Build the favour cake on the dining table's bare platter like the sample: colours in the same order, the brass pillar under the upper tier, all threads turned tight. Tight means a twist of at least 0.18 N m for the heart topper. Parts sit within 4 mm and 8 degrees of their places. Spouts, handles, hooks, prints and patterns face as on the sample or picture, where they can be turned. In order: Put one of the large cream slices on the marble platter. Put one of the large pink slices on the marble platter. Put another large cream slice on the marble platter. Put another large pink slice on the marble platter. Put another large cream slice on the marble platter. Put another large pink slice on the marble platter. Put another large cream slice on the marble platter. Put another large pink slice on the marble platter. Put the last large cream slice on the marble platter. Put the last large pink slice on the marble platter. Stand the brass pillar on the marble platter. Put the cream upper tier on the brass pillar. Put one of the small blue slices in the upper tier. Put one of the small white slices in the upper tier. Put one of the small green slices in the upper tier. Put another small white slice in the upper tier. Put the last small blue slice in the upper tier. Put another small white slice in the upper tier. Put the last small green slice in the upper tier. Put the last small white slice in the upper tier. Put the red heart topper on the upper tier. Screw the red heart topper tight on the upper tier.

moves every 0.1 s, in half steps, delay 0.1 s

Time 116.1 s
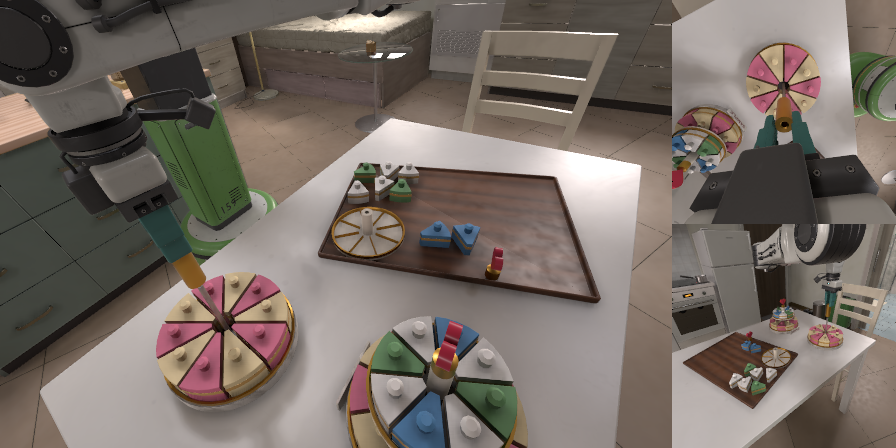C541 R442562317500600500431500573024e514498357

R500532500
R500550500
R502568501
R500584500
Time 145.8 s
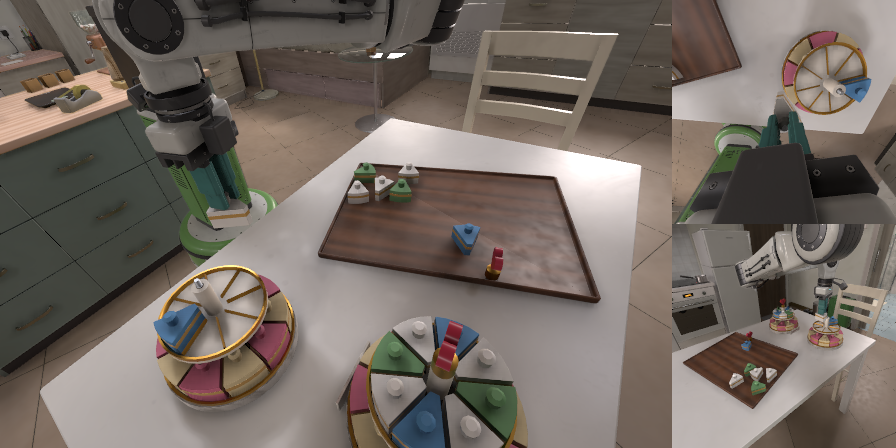C541 R447562338500600500471500404016e522512371

R438484423500460500500e436496427
R438490423500462500500e433500434
R439510426498464499500e434506444
R446534433497466501500e438518459
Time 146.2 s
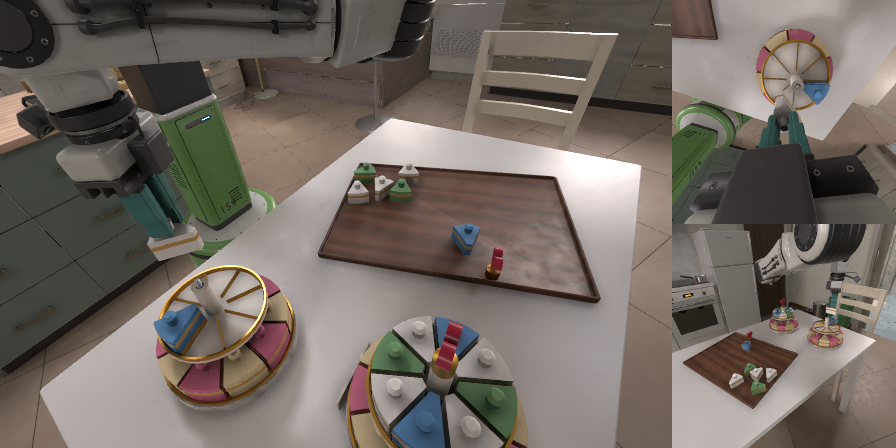C541 R436560324500600501496501400016e512512359

R465560458497478501500e462526482
R488572482
R498558496
R500536500
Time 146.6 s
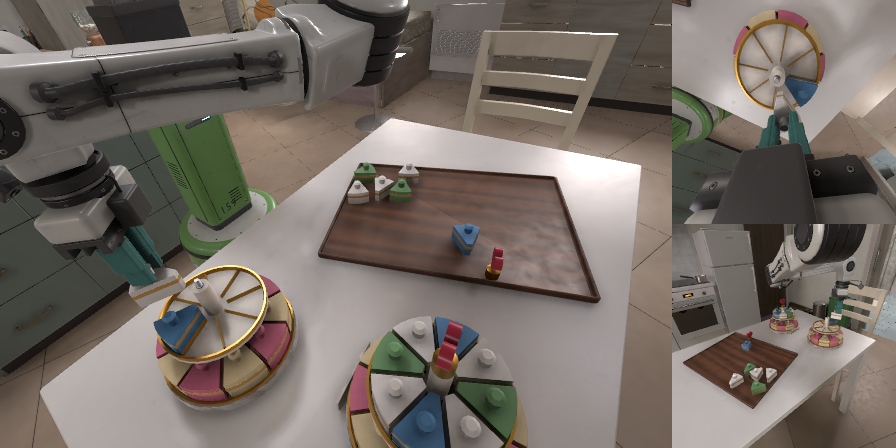C541 R429573316500600500509500400016e502516354

R502516501500500500500
R502506501
hold
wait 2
R500510500
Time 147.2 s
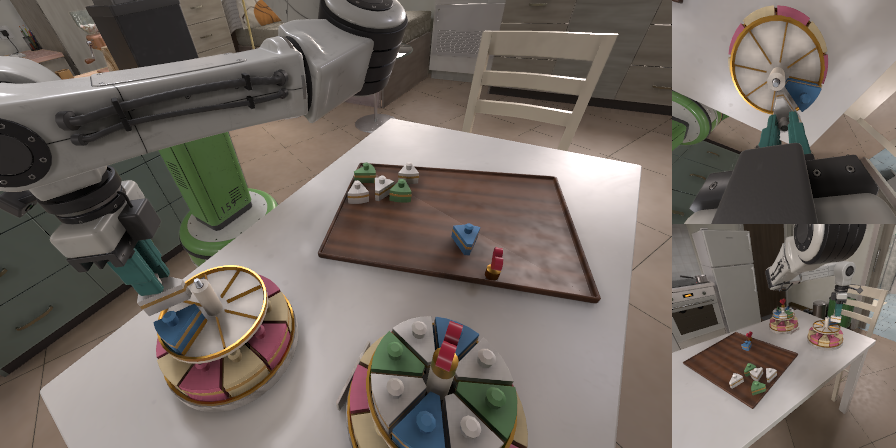C541 R429576316500600500509500400016e502519355

R500520500
R499530502
R499532502
R500530500
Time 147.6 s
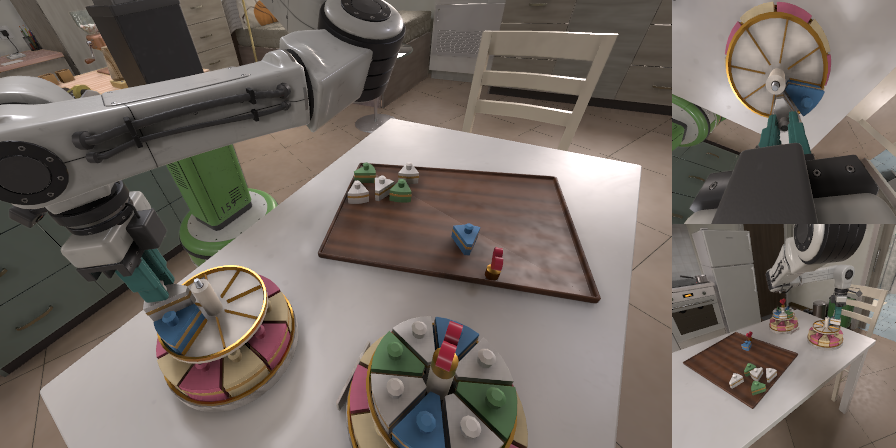C541 R429581316500600500509500400016e502521356

R502524501
R500514500
R500506500500500500510
R500502500
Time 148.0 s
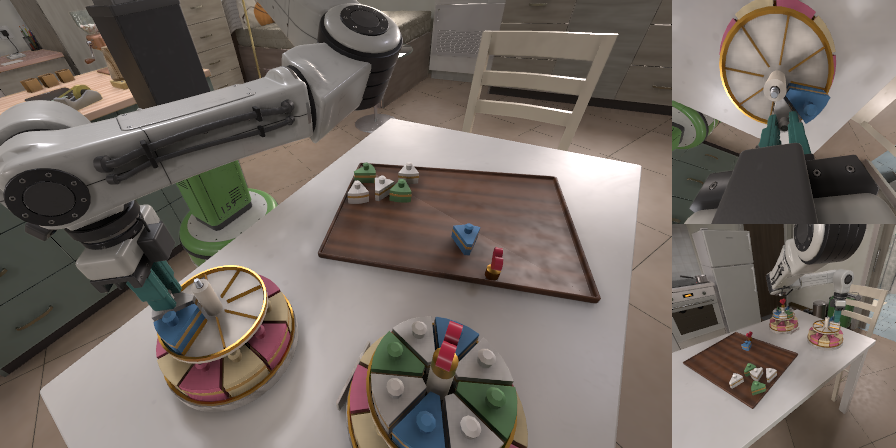C541 R429585316500600500509500400016e501524357

Re501494498
hold
hold
hold
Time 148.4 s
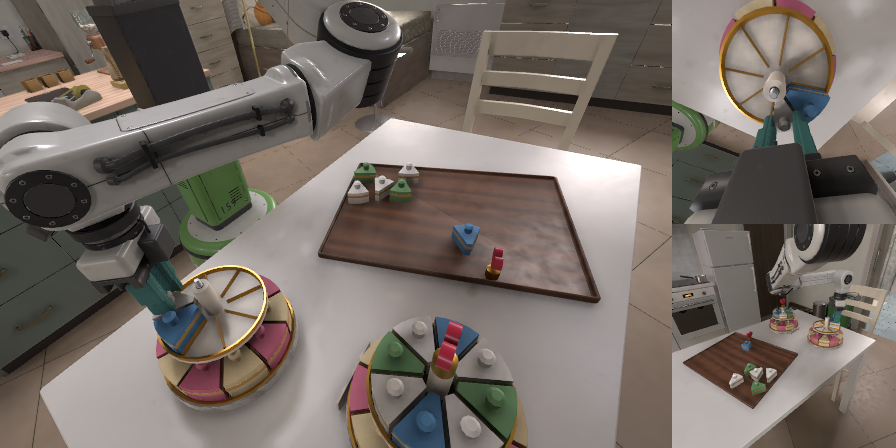C541 R429585316500600500509500400026e501524357

hold
hold
R499500502
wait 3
R500488500
R502474501
R502454504500498500500
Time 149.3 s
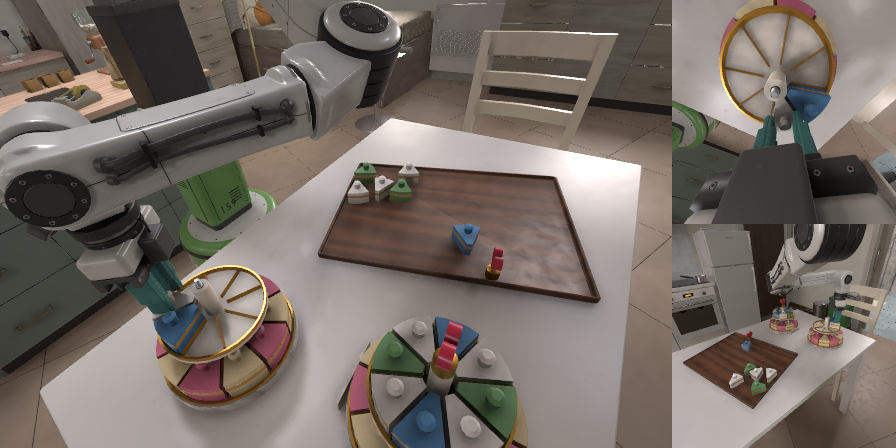C541 R429584316500600500509500400026e501523357

R509438508500496500500
R532442531500488500500e538476515
R557458555500480500508e562484541
R573482567500474500500
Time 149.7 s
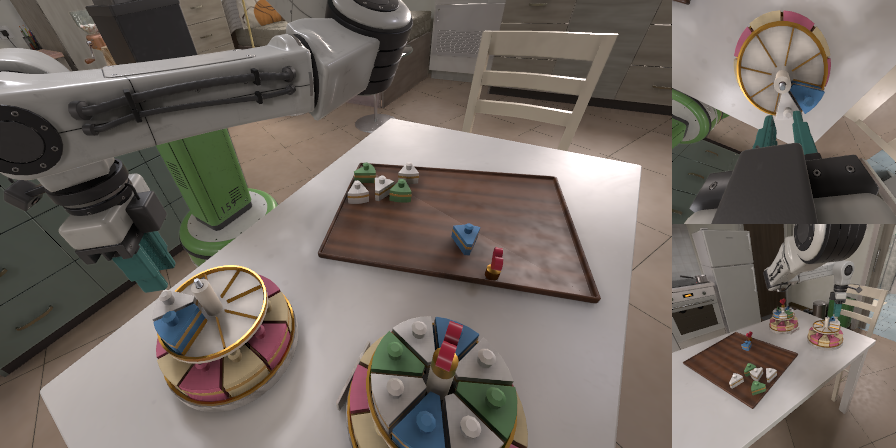C541 R434573321500600500516500401026e509519361

R577502572500472500500
R577516575501472498500e566524592
R577522575501472498500e563518597
R577524572502472501500e558516605
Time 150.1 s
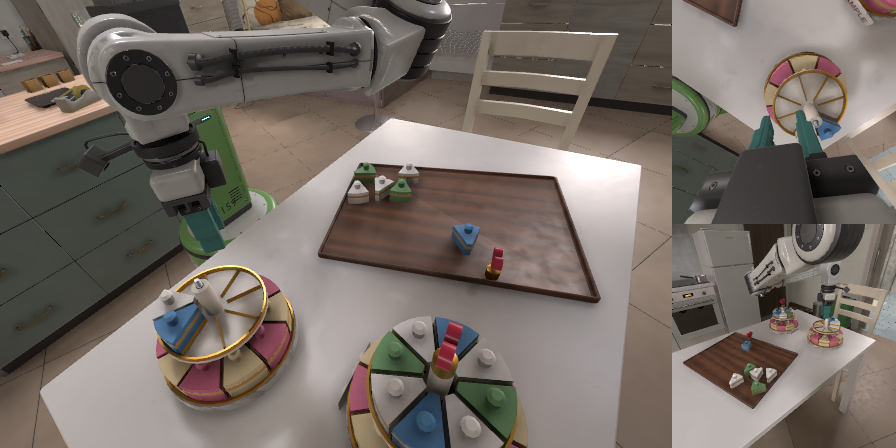C541 R448573334500600499533499406034e520522374

R577524572502472501500e553512612
R577522572501474498500
R577522572501474498500
R577522572500472500500e532500629
